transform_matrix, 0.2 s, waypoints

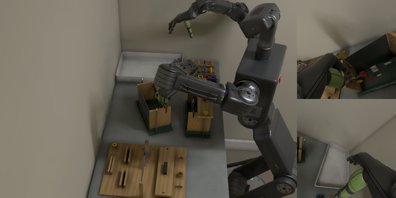R 470 -248 329, 0 0 -100, 100 1 0, 96, tips 15 -12 123, 21 106 124, 4 106 125, -13 107 122, -28 104 102. L 417 115 157, 6 6 -100, -67 -73 -9, 0, tips 16 -39 124, 17 -52 126, 7 -44 69, -10 -42 60, -22 -40 55. Base. Camera -61 1376 1390, 30 -68 -67, -92 -40 -1
right matrix: -0.008 1.000 -0.003 0.470 1.000 0.008 0.000 -0.248 0.000 -0.003 -1.000 0.329; gripper: 0.096; thumb: 0.015 -0.012 0.123; index: 0.021 0.106 0.124; middle: 0.004 0.106 0.125; ring: -0.013 0.107 0.122; little: -0.028 0.104 0.102
left matrix: 0.737 -0.673 0.063 0.417 -0.676 -0.734 0.062 0.115 0.005 -0.088 -0.996 0.157; gripper: 0.000; thumb: 0.016 -0.039 0.124; index: 0.017 -0.052 0.126; middle: 0.007 -0.044 0.069; ring: -0.010 -0.042 0.060; little: -0.022 -0.040 0.055
base: 0.000 0.000 0.000

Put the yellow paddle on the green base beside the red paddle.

right matrix: -0.008 1.000 -0.003 0.470 1.000 0.008 -0.001 -0.248 -0.001 -0.003 -1.000 0.329
left matrix: 0.740 -0.670 0.063 0.416 -0.673 -0.737 0.062 0.114 0.004 -0.088 -0.996 0.158; thumb: 0.016 -0.044 0.123; index: 0.017 -0.048 0.124; little: -0.021 -0.040 0.055
